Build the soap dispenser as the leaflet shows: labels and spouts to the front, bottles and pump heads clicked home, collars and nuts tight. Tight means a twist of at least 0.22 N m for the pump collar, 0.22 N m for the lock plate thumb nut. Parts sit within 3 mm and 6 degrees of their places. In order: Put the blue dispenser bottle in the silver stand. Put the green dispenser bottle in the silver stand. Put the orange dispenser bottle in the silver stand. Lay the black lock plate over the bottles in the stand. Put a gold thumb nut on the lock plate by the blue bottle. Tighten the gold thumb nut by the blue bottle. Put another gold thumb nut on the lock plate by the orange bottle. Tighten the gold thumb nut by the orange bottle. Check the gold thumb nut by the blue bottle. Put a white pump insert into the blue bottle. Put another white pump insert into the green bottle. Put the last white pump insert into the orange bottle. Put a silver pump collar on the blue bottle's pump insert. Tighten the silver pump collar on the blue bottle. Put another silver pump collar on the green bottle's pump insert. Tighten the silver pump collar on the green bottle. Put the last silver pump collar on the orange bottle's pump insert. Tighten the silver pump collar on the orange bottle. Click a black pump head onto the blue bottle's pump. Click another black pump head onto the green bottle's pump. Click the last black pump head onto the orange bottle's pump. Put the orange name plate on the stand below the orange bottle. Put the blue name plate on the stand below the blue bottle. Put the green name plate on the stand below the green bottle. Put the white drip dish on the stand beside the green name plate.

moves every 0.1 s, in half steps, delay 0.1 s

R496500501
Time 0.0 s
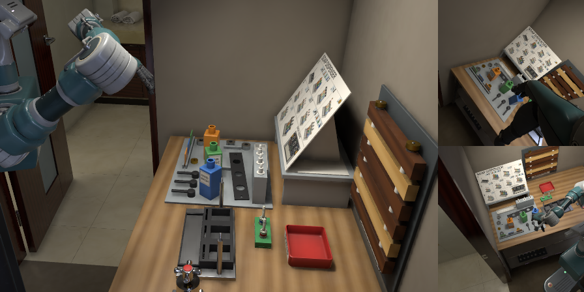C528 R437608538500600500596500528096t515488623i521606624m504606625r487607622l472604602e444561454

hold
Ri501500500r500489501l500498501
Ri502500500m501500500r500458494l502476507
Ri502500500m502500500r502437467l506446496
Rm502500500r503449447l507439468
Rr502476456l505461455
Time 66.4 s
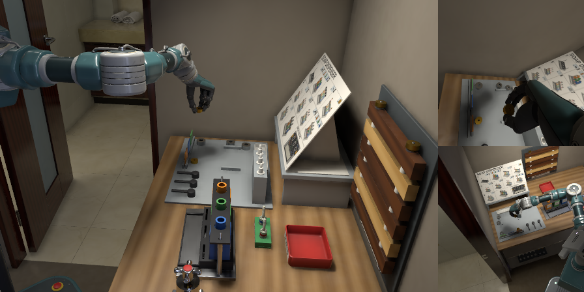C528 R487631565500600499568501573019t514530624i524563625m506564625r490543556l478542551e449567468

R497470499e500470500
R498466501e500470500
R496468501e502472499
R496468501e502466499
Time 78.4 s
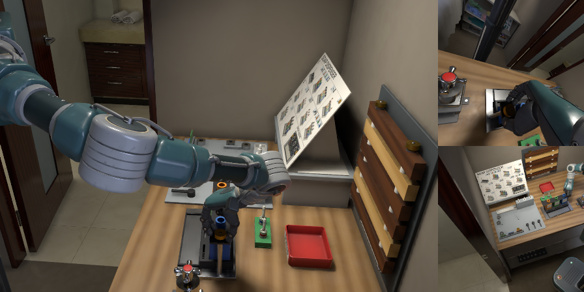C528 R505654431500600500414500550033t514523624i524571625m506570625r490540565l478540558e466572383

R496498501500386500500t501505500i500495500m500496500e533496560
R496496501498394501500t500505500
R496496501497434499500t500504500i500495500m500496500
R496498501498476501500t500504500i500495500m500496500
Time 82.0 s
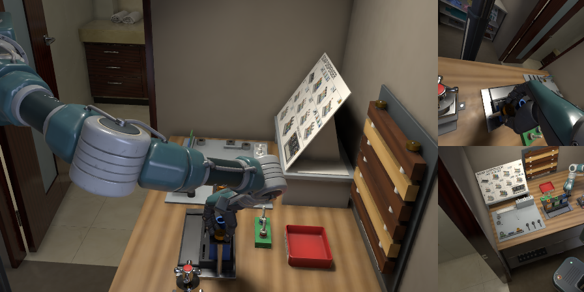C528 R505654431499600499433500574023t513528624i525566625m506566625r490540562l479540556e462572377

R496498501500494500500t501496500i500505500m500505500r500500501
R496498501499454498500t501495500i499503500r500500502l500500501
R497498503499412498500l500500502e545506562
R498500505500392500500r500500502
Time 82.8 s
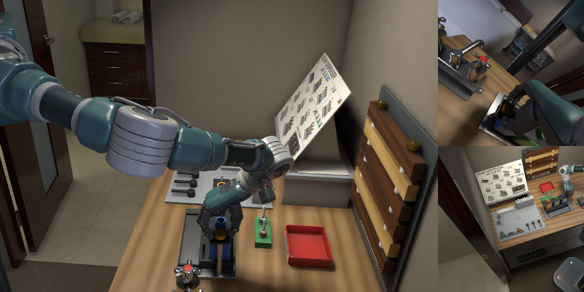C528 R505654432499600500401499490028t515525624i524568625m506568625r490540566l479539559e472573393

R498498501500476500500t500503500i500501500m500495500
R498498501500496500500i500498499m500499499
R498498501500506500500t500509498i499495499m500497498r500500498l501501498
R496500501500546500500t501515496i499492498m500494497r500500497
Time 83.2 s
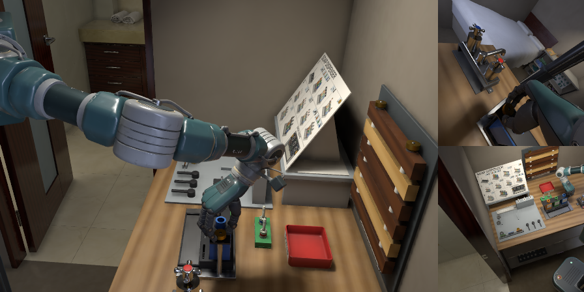C528 R505654432499600500408499461023t515527624i524566625m506564626r490540566l478539559e473572395

R496500500500590500500t501514496l501500497e485504471
R496498500500608500500t502514496i499492498m500492497r500500497l500500498
R496498500500612500500t502511497i499495499m500494498
R496498501500612500500t501504499i500499499m500498499r500500501l500500501
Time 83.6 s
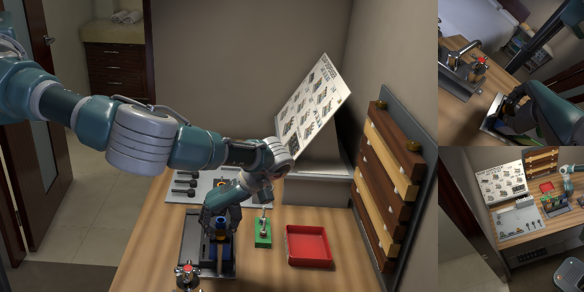C528 R505654432499600499401499514020t514529624i524563625m506564625r491540563l479539556e470572390

R496498500500604500500t501499500i500501500m500501500e453492432
R496498500502566499500t501499500i500502500m500502500
R498498501501524497500t501498500i500503500m500502500
R499498503499504498500t500498500i500503500m500502500
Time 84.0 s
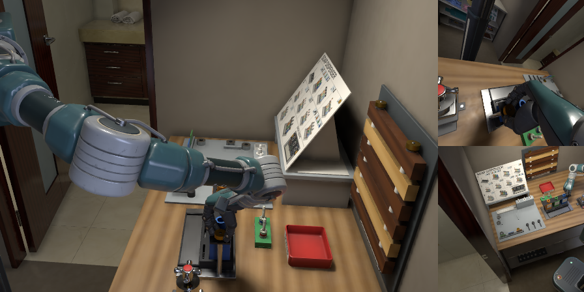C528 R505654431499600500433499574023t514527624i524564625m507567625r491540563l479539557e462572377

R499498503500492500500t500497500i500504500m500503500
R496500501500454500500t500497500
R496500501500412500500i500503500m500502500r500500501l500500501
R498498505500390500500t501498500m500502500r500500502l500500502e547504574
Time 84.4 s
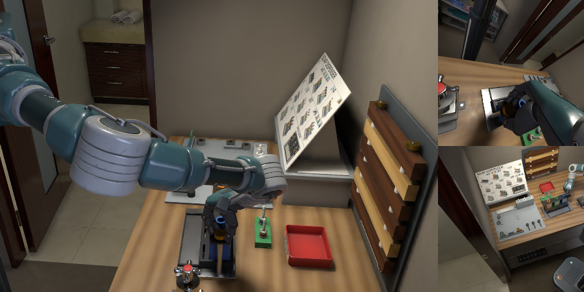C528 R505654431499600500425500566030t514525624i524569625m507570625r491540564l479539557e464572379

R498498505500386500500t501502500i499499500m500497500
R496498501499386498500t500504500i499494500m500495500
R496498500497394499500i500492500e523490545
R496496500498434501500t500503500i500497500m500495500
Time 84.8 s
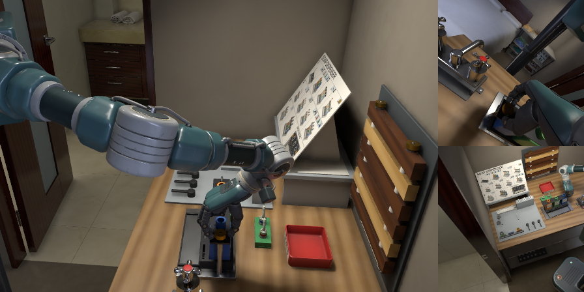C528 R505654432500600500402500480026t515526624i524567625m507567625r491540565l479539559e473572394

R496496501498476501500t500500501i500502500m500496500
Rt501506499i499498499m500498499
R498500501500508500500t501512497i499495499m499496498r500500497l500500497
R498500501500546500500t501509497i499496499m500498498l501500497
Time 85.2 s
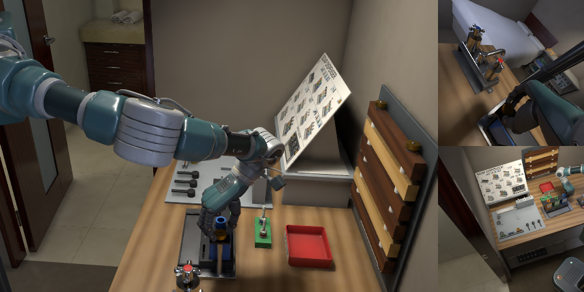C528 R505654432500600499408499461023t515527625i524566625m507564625r491540565l479539559e474571396

R496500500500588500500t501510497i500494499m500495498
R496498500500608500500t501512497i499493499m500494498r499500497l501501498
R496498500500612500500t501510498i499495499m500495499r500500498l500500498e468500444
R496498500500612500500t501504500i499499500m500499500r500501500l500499500
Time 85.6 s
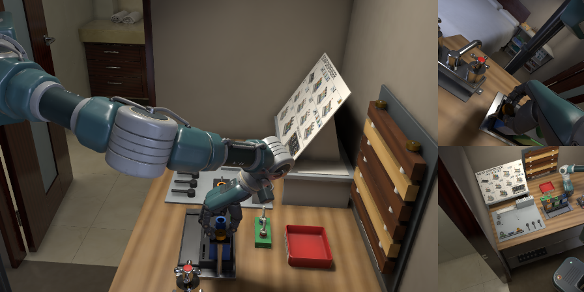C528 R505654432499600499403499524021t514528624i524564625m507564625r490540561l479540556e468573386

R496498500502604499500t501500500i500502500m500501500r500500502l500499501
R496498500502566499500t501499500i500503500m500502500
R496498501499526498500t501498500i500503500m500502500
Rt501497500i500503500m500502500
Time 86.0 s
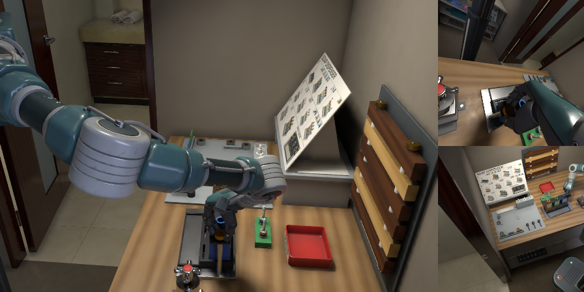C528 R505654431499600500433499574024t514527624i523566625m507566625r490540563l479539556e462572377

R499500503500492500500m500502500
R498500501502452499500t501498500i500502500m500503500r500500501l500500501e526502535
R496498501502410499500t500498500i500502500m500503500r500500502l500500502
R497498503500392500500t500498500i500502500
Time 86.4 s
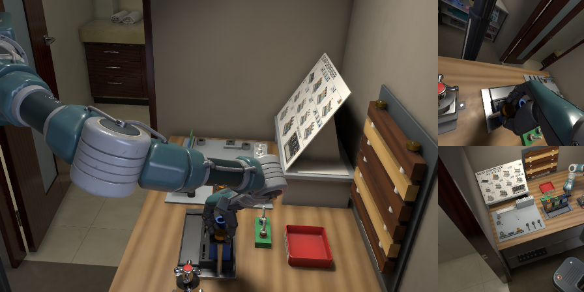C528 R505654431499600500425500566029t515525624i523569625m507569625r490540563l479539557e464572379

R497498503498388501500t500503500i500498500m500497500r500500502l500500502e541502568
R496498501497386499500t500505500i500496500m500495500
R496496501497394499500
R496496501498432501500t500504500i500496500m500495500
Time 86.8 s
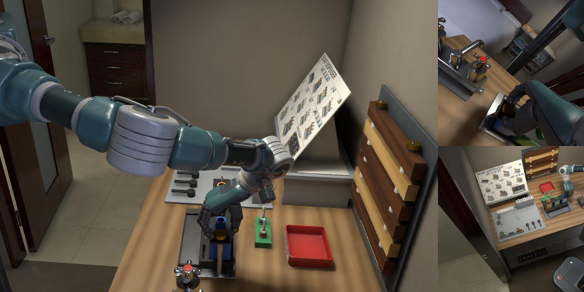C528 R505654432500600500400500490027t515526624i523568625m507568625r490540565l478539559e472573392

Rt500499500i500496500m500496500
R497500499500496500500t500502500i500499500m500499500
Rt501511497i499496499m499496498r500501498l501501499
Rt502520494i499492497m499492496r500500497l501500497
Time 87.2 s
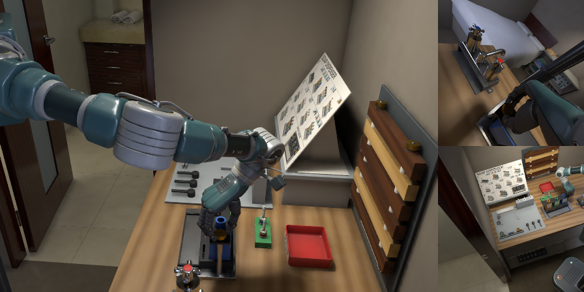C528 R505654432499600499408499461022t515527624i524565625m507564626r490540566l478539559e473573395

R496498501500508500500t503521493i499490497m499490496l501500497
R496498501500546500500t503521493i499489497m500490496r500500497l501500497e494500489
R496498500500588500500r500500497
R496498500500608500500l500500498
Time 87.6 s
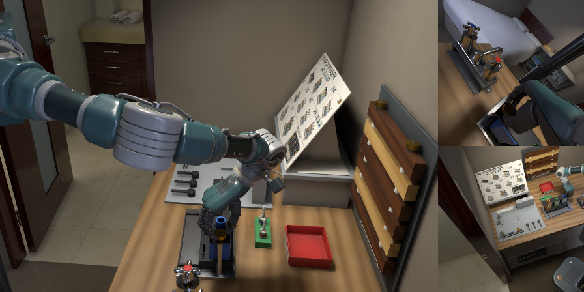C528 R505654432499600499403499475018t514530624i524564625m506562625r491540562l479539556e473573394

R496498500500612500500t502516495i499492497m500493497e465500443
R496498500500614500500t501506498i499498499m500498499r500500501l500500501
R496498500500606500500t501500500i500501500m500501500
R496498500502566499500t501499500i500502500
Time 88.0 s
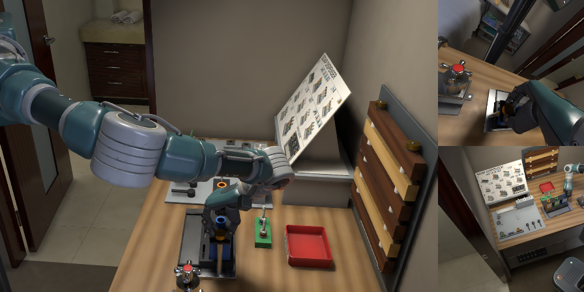C528 R505654432499600499421500561020t513529624i524564625m506563625r491540561l479539555e463573379

R496498500502524499500t502499500i500503500m500501500
Rt502498500i500503500m500501500
R497498503500492500500t502496500i500505501m500505500r500500501
R496498501499454498500t501495500m500506500r500500502l500500502e525498533
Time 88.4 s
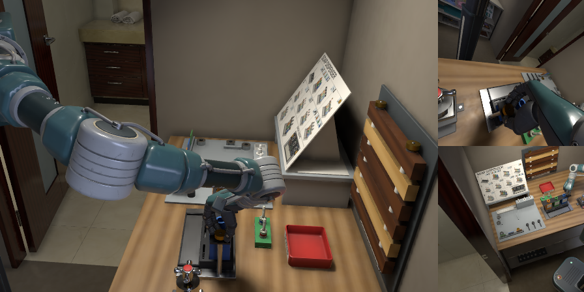C528 R505654432499600500435500576025t514527624i524567625m506565625r491540562l479539556e461572377

R496498501499412498500t501497500
R498500505500392500500r500500502
R498500505500386500500t500503500i500496499m500497500r499500503l500500502e541504568
R497498503500386500500t500505500i500493499m500495500
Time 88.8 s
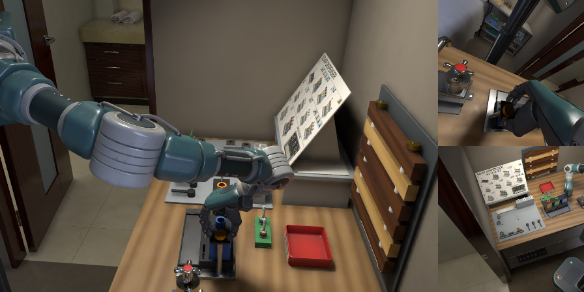C528 R505654432499600500402499522033t515523624i524571626m506571625r491540564l479539558e470573390

R496496500498394501500
R496496500498432501500t500503500m500495500
Rt500503500i499501500m500495500
Rt500501500i499499500m500499500
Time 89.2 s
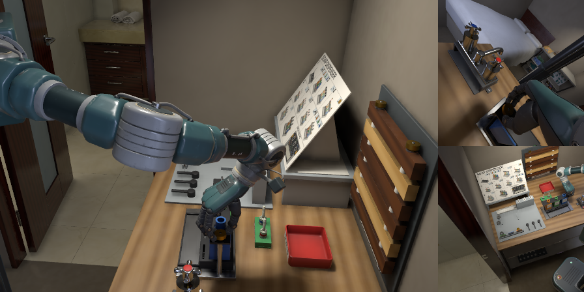C528 R505654432499600500408499461023t515527624i524565625m506565625r490540566l479539559e473573395

R498500501499508498500t500507498i499496499m500498498r500501498l500500499
R498500501499546498500t501511497i499494499m500496498r500500497l501500497e497500493
R496500501500588500500t501512497i499494499m500495498
R496498500500608500500t502513497i499493498m499495498r500500497
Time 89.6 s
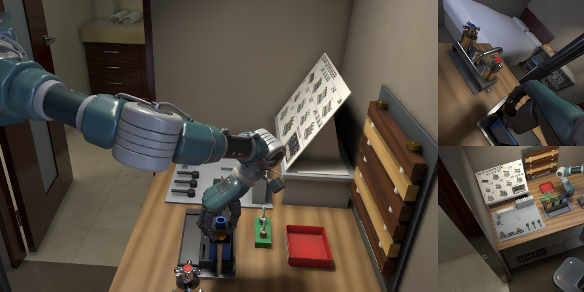C528 R505654432500600499401500483020t514529623i524565625m507564624r490540564l479539557e472573392

R497498497500612500500t503510498i499494499l500500499e468500444
R495498498500612500500t502503500i500498500m500499500r500501500
R494498500502606499500t501499500i500501500m501501500r500500502l500500501
R496498500502568499500t501498500i500502500m501502501
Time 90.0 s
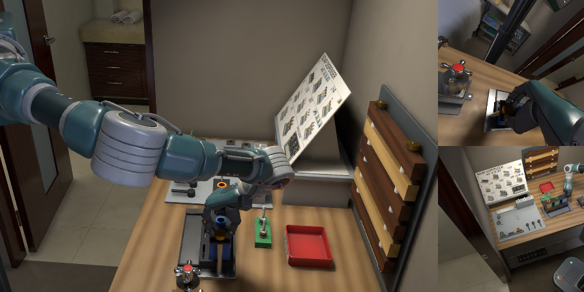C528 R505654432499600499415500553020t513529624i524565626m506563624r490540562l479539556e466573383

R496498500t502498500i500503500m500503500
R496498501500504500500t501498500i500503500m500503500
R497500503500492500500t501497500i500504500m500503500
R496500501500454500500
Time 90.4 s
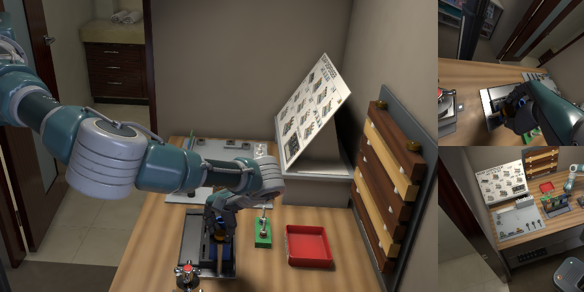C528 R505654432499600499434500575027t513526624i524568625m506567625r490540564l479539557e462572377

R496498501500412500500m500502500l500500501e542506561
R498498505500392500500t501499500i500501500m500502500r500500501
R498498505500386500500t501502501i500497500m500498501r500500502l500500502e541500568
R496498501499386498500t501504501i500494500m500496501
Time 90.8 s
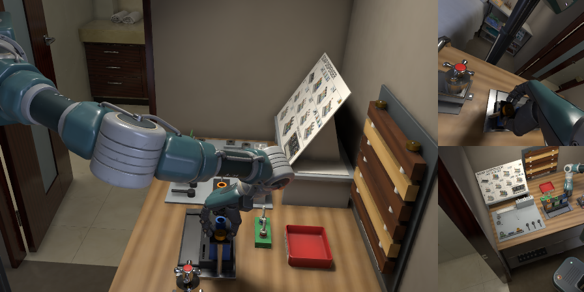C528 R505654432499600500405499532031t514524624i524571626m507569625r490540564l478539558e469573387

R496496500497394499500
R496496500498434501500t501506500i500494500m500494500
R498498501498476501500t501504499i500498499m500498499
Rt501511497i499495498m500496498r500500498l501500498
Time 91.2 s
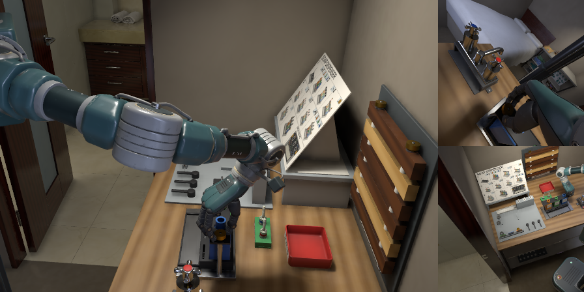C528 R505654432500600500407499463023t515527625i524566626m507565626r490540566l478539559e473573395

R498500501500506500500t501518494i498492497m499493496r500500497
R497498499500546500500t501519493i498490497m499492496l501500497e494500489
R496498500499588498500t502520494i499488497m499491497r500500497
R496498500500608500500t504520493m500491497r500500497l501500498
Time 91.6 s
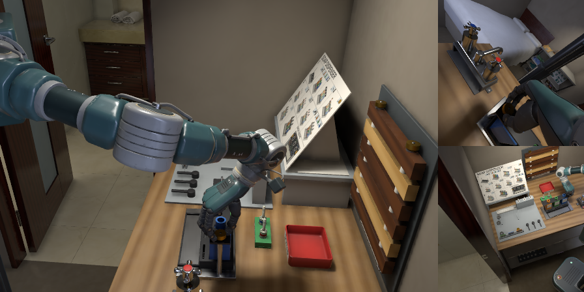C528 R505654432499600499403499474019t514530624i524565625m506563624r490540564l479539557e473573394

R496498500502614499500t503516496i499491498m500493498r500500498e471500445
R496498500502614499500t502506498i499498499m500498499r500500501l500500501
R496498500500606500500t501500500i499502500m500501500
R496498500500566500500t501499500i499503500m500502500
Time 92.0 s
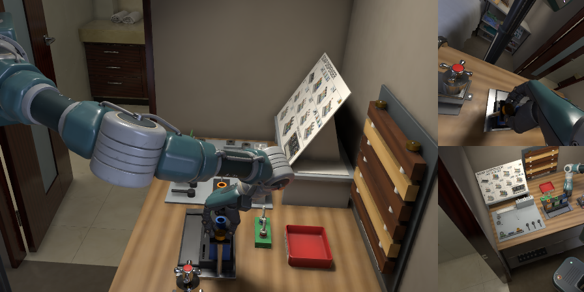C528 R505654432499600499415500553019t512530624i525564625m506563625r490540562l479539555e466573382

R496498501502524499500t501499500i499503500m500502500
Rt501498500i500503500m500502500
R496498501500492500500t502495500i500504500m500505500r500500501
R496498501499454498500t502494500r500500502l500500502
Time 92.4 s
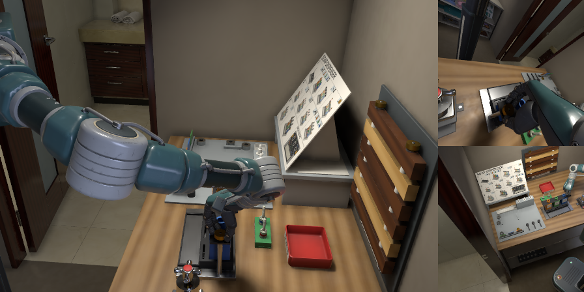C528 R505654432499600500435500576025t512527624i523568625m506566625r490540563l479539557e462572377

R496498501499412498500t502496500m500504500e542506559
R498498505500392500500r500500502
R498498505498386501500t501504500i500497500m501498500l500500501e541500570
R496498501498386501500t501505500i500495500m501496500
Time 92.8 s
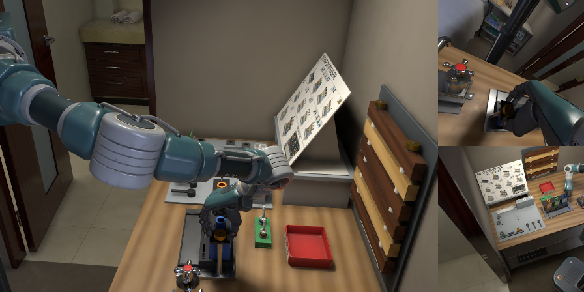C528 R505654432500600500405500532034t514522624i524571625m506571625r490540565l479539559e468573386

R496498500498394501500m500496500
R496498500498434501500t500504500i500495500m500496500
R496498501500476500500t500503500i500495500m500496500
Rt500498500m500496500
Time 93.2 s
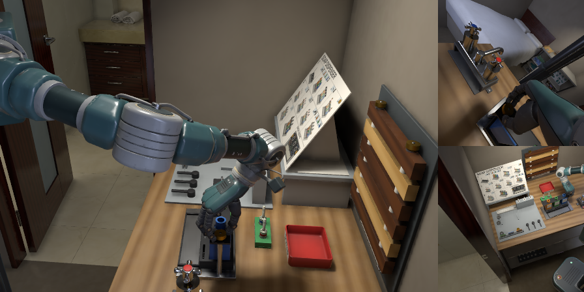C528 R505654432499600499408499462024t515527624i524566626m506566625r490540566l478539559e473573395

Rt500504499i500498499m500499499
R499498503497508499500t501513497i499495498m500496498r500501498l501500498
R499500503499546498500t501517496i499494498m500495498r500500497e497498493
R496500501500588500500t501515496i499493498l501501497
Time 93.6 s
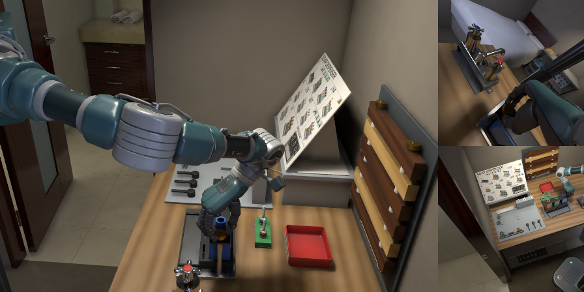C528 R505654432500600499406499467021t515529624i524565625m507565625r490540565l479539558e473573394

R496498500502608499500i498491498m499493498r500500497
R496498500502612499500t501510497i499493498m499495498
R496498500500612500500t501504499i500498499m500498499r500500501l500499501e461496438
R496498501500604500500t501500500i500502500m501501500l500499501
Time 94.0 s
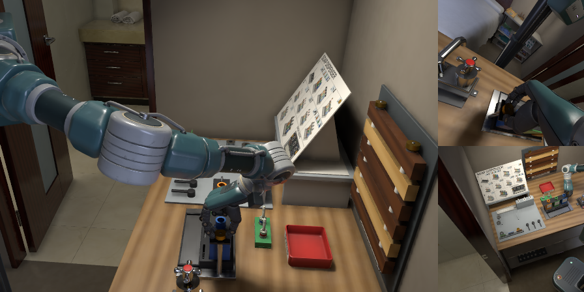C528 R505654432500600499411500545020t514529624i524564625m506564625r490540562l479540556e466573382

R496498501502564499500t502499500i500503500m501502500
R496498500502524499500t502499500i500503500m500503500
Rt501498500i500503500m500503500
R496498501500492500500t500496500i500504500m500504500
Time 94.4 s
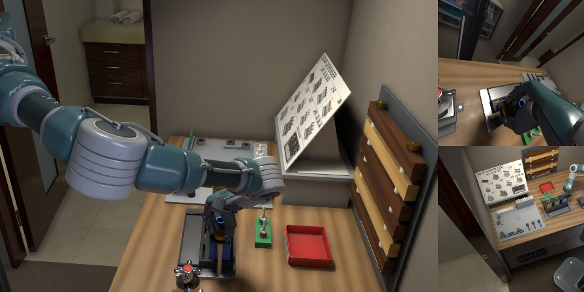C528 R505654432499600500435500576024t514527624i524566625m507566625r490540563l479539557e461572377

R496498501500452500500t500497500
R496500501499410498500i500503500m500502500r500500501l500500501e545508562
R500500504500390500500t500499500r500500502l500500502
R500498504498386501500t500503500i499498500m500498500r500500503l500500503
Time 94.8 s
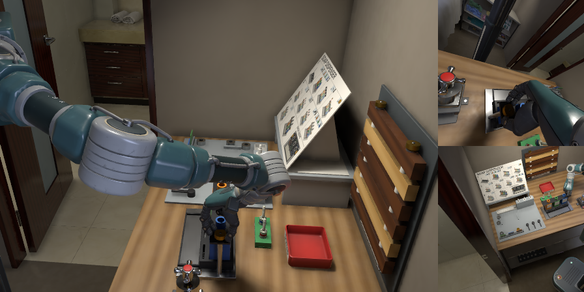C528 R505655431500600500414500550031t515524624i524570625m507570625r490540564l479539557e466573383

R496498501498386501500t500505500i499496500m500496500l500500502e530496557
R496496500500394500500i499496500
R496496500498434501500t500504500i500496500m500496500
R496498501497476499500t500498500i500496500m500496500
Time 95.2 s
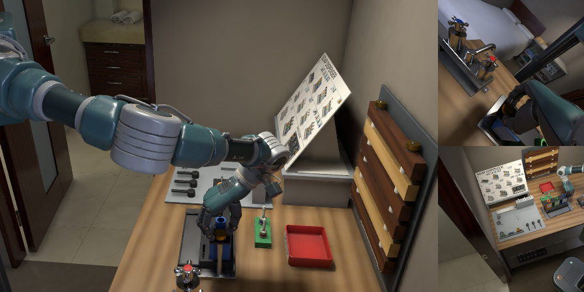C528 R505654432499600500404500471025t515527624i524568625m507567625r490540566l479539560e473573394

Ri500496500m500496500
R497498499500508500500t500504499i500499500m499500500
R498498501500546500500t501513497i499496498m499497498r500501498l500500498
R498500501500588500500t502521494i499492497m499493497r500500497l501500497e486504473
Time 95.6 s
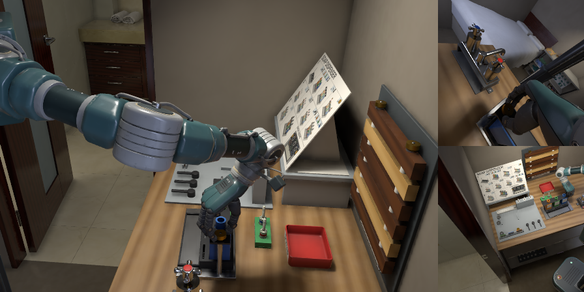C528 R505654432499600499407499463023t515526624i524565625m506564625r490540566l479539560e473573395

R496500500500608500500t503522493i498489497m500490496
R496498500500612500500t503516496i499492498m500493498r500500498
R493498498502612499500t501505499i499498499m500498499r500500501l500500501e460496434
R494498500502606499500t501499500i500501500m500501500
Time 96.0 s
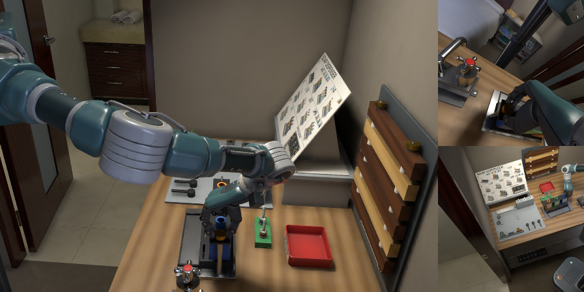C528 R505654432499600499406500534020t513529624i524564625m506563624r491540563l479539557e468574386

R496498500500568500500t501498500i500502500m500502500
Rt502498500i500503500m500502500
Rt501498500i500504500m500502500l500500501
R497498503502492499500t500497500m500503500
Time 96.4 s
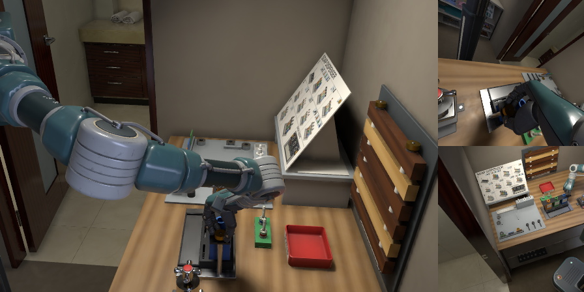C528 R505654432499600499435500576025t514526624i524567625m506566625r491540565l479539558e462572377

R496498501502454499500i500503500m500504500r500500501
R496500501499412498500t500498500
R498500505497392499500t501498500e547506572
R497498503498386501500t501503501i500499501m500498501l500500501
